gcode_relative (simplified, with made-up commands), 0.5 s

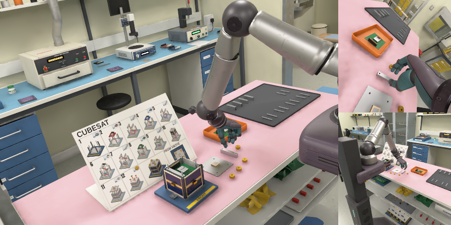R 528 -1 922, 0 -5 -100, 7 -100 5, 21, tips 15 29 124, 23 65 125, 6 65 125, -10 40 66, -22 39 59. Base. Camera -223 833 1585, 73 -55 -41, -64 -75 -14

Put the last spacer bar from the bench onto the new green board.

G91 G1 X0.4 Y-1.9 Z-21.0 A0.1 B0.1 C1.1 S20.9
